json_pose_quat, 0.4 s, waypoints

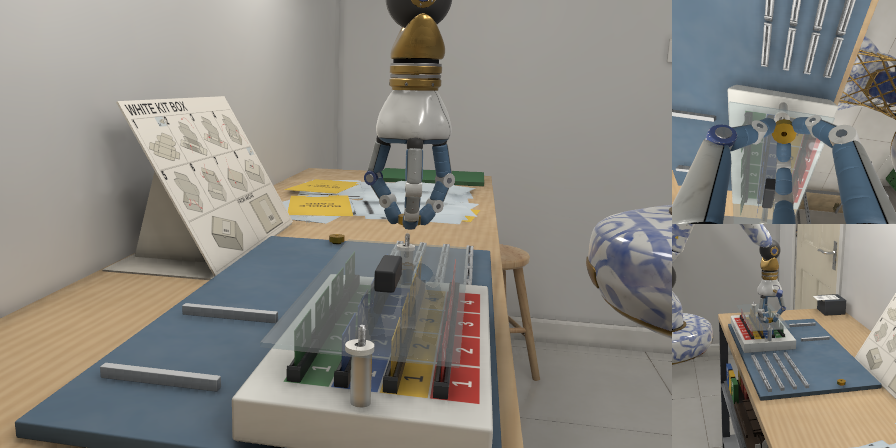R 441 47 143, 0 -1 -100, -94 34 -1, 21, tips 0 -19 146, 17 9 146, -15 9 145. Base. Camera 360 818 298, 21 -95 -21, -97 -22 2
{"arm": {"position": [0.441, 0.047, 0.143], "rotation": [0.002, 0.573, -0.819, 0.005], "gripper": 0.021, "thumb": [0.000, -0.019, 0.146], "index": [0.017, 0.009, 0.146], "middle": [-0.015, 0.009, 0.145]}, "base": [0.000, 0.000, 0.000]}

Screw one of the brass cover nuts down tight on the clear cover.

{"arm": {"position": [0.443, 0.047, 0.131], "rotation": [0.002, 0.572, -0.820, 0.007], "gripper": 0.007, "thumb": [0.000, -0.009, 0.141], "index": [0.006, 0.001, 0.140], "middle": [-0.005, 0.003, 0.140]}}
